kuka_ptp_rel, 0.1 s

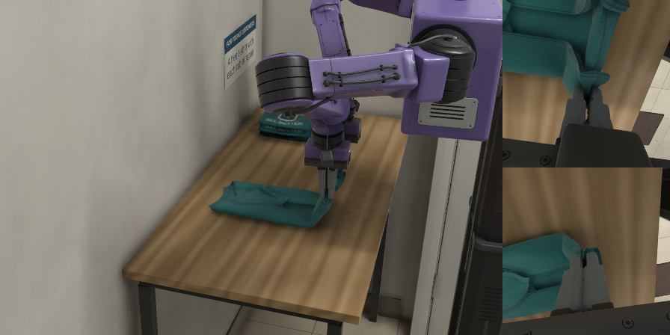R joints 99 25 52 132 -89 -66 42, 263 -57 101, -4 6 -100, -100 8 5, 5. L joints 93 33 56 132 -88 -73 28, 274 75 101, -5 -5 -100, -100 8 5, 8. Torso joints 845. Base. Camera 144 1451 842, 20 -87 -45, -97 -22 1

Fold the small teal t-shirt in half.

R: PTP_REL {A1 0.65, A2 0.63, A3 0.59, A4 -1.47, A5 2.33, A6 -0.33, A7 -2.75}
R: GRIP(0.0)
L: PTP_REL {A1 0.36, A2 0.22, A3 1.00, A4 -1.82, A5 2.52, A6 -0.55, A7 -2.50}
L: GRIP(8.1)
